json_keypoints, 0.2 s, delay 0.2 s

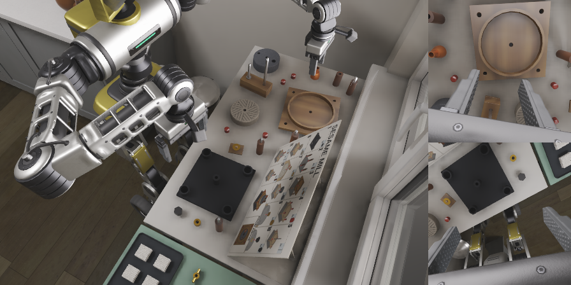R 367 -141 341, 0 1 -100, -10 -100 -1, 110. L 456 397 220, 10 1 -99, 8 -100 0, 53. Base. Camera 716 -427 1033, -36 40 -85, 78 62 -3
{"right": {"points": [367.2, -141.9, 460.6, 373.0, -76.2, 341.1, 360.5, -205.6, 340.1]}, "left": {"points": [444.0, 395.9, 339.0, 459.0, 360.8, 219.6, 452.9, 433.2, 219.6]}, "base": [0.0, 0.0, 0.000]}

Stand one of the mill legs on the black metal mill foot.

{"right": {"points": [421.6, -209.3, 446.6, 432.5, -144.6, 326.9, 410.9, -272.8, 326.3]}, "left": {"points": [480.3, 477.5, 296.9, 506.8, 444.7, 178.8, 496.6, 516.6, 178.9]}}
